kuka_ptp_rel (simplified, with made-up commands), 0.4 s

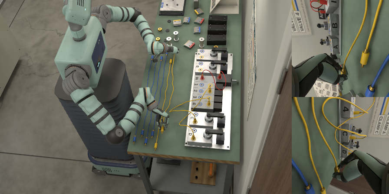R joints 41 41 -68 113 55 -143 108, 418 -236 51, 1 -71 -71, 100 1 1, 4, tips 13 27 105, 13 49 106, 6 37 55. L joints 27 51 -53 117 36 -122 83, 416 324 50, 2 71 -71, -100 2 0, 2, tips 12 -30 105, 13 -52 106, 6 -37 55. Torso joints 330. Base. Camera 687 -1132 1615, -20 56 -80, 98 16 -13

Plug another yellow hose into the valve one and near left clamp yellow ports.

R: PTP_REL {A1 1.44, A2 -1.41, A3 8.12, A4 3.12, A5 5.81, A6 0.27, A7 1.24}
R: GRIP(0.0)
L: PTP_REL {A1 1.49, A2 1.31, A3 8.17, A4 3.67, A5 9.14, A6 1.88, A7 0.19}
L: GRIP(0.0)
